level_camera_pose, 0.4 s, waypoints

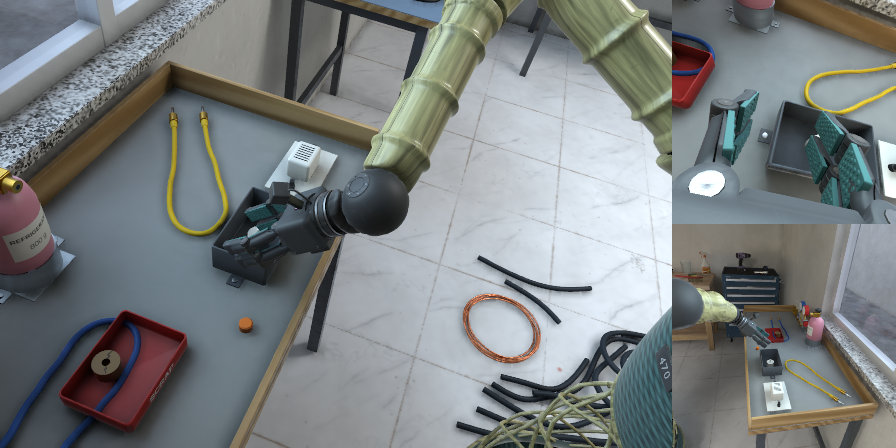R -44 634 541, -70 67 25, 33 0 94, 63. Camera 750, 10 73 67, 99 -14 0
R489658385430567525533500594063

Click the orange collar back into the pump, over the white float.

R489662364425561527533500594066
